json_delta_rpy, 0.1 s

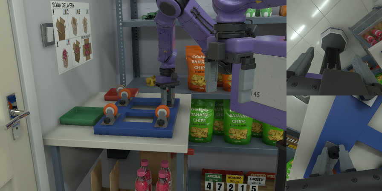R 153 -511 57, 0 0 -100, 100 -6 0, 25. L 356 47 265, 0 0 -100, 0 -100 0, 94. Base. Camera 822 514 447, -45 -85 -28, -88 48 -3

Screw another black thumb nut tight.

{"right": {"rotation": {"roll": 0.0, "pitch": 0.0, "yaw": -11.8}, "grip": 0.00}}
